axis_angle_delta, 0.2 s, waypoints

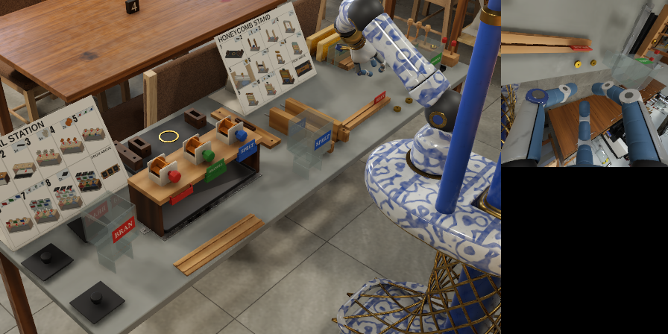R 497 -341 200, -17 -57 -80, -29 -75 60, 27, tips 0 -21 147, 18 11 146, -19 11 147. Base. Camera -552 1428 1342, 53 -58 -62, -73 -68 1

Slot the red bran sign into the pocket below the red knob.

position: 1.6 -3.1 -8.4; rotation: 0.11 -0.94 -0.31 15.2; gripper: 2.7; thumb: 0.0 0.1 0.0; index: 0.0 0.0 0.0; middle: -0.1 0.0 0.0
base: 0.0 0.0 0.0
